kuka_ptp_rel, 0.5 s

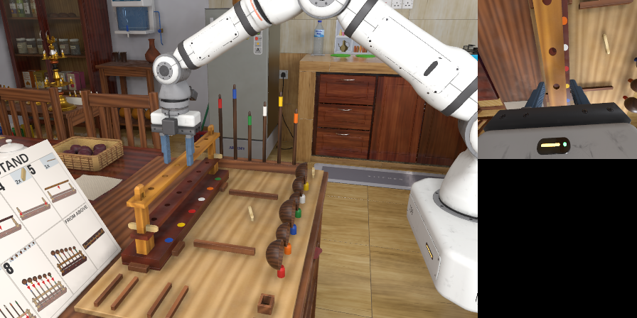R joints 9 49 72 0 59 86, 714 -106 179, 0 0 -100, -100 9 0, 50. Torso joints 553. Base. Camera 393 785 542, 17 -92 -36, -98 -18 -1

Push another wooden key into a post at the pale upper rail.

PTP_REL {A1 5.57, A2 -8.13, A3 12.85, A4 -7.12, A5 -5.84, A6 -2.83}
GRIP(19.7)
